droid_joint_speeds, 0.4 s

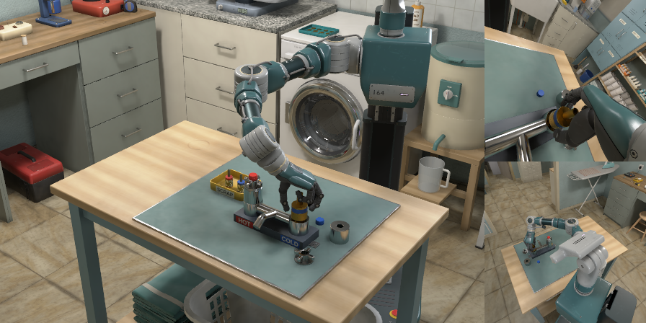R joints 88 39 -93 60 129 -86 -94, 592 -178 111, 0 2 -100, -37 93 2, 49, tips 15 15 124, 24 79 126, 7 79 126, -10 40 66, -21 39 60. Torso joints 677. Base. Camera 2014 59 1001, -85 -23 -47, -26 97 -1

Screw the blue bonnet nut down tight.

[0.08, -0.65, -0.23, -0.76, -0.35, -1.01, -1.82, 0.62, 0.000, 0.012, 0.000, 0.000, -0.022, 0.000, 0.000, -0.018, 0.000, 0.000, 0.000, 0.000, 0.000, 0.000, 0.000, -0.009, 0.000, 0.000, 0.000]
